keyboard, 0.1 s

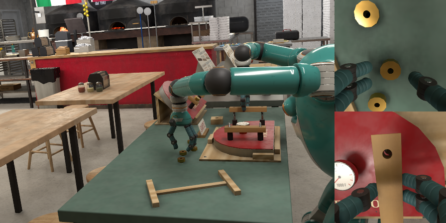R 308 396 1689, -2 100 -7, 28 7 96, 24, tips 0 -21 145, 12 20 147, -12 20 146. L 23 492 1505, 0 100 0, -86 0 51, 45, tips 0 32 146, 12 -30 147, -12 -31 147. Base. Camera 522, -2 22 97, 100 8 0

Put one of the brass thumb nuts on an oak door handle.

R> f2 x15 L> f5
